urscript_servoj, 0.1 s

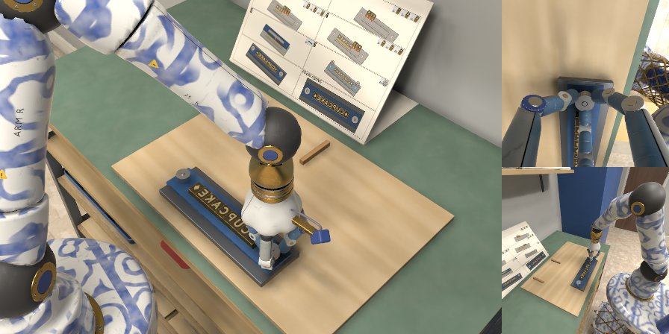R joints -37 25 -57 126 32 44 157, 410 -72 57, 0 0 -100, -95 31 0, 21, tips 0 -19 146, 15 9 145, -17 9 146. Torso joints 522. Base. Camera 104 -476 778, 39 58 -72, 82 -58 -2
servoj([-0.6537, 0.4440, -1.0025, 2.1930, 0.5513, 0.7740, 2.7459])
rq_move(217)
set_thumb([0.000, -0.019, 0.146])
set_index([0.015, 0.009, 0.145])
set_middle([-0.017, 0.009, 0.146])
set_torso([0.522])
set_base([0.000, 0.000, 0.0000])

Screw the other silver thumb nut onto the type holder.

servoj([-0.6483, 0.4445, -0.9987, 2.1915, 0.5504, 0.7739, 2.7355])
rq_move(244)
set_thumb([0.000, -0.016, 0.145])
set_index([0.011, 0.006, 0.143])
set_middle([-0.011, 0.005, 0.144])
set_base([0.000, 0.000, 0.0002])
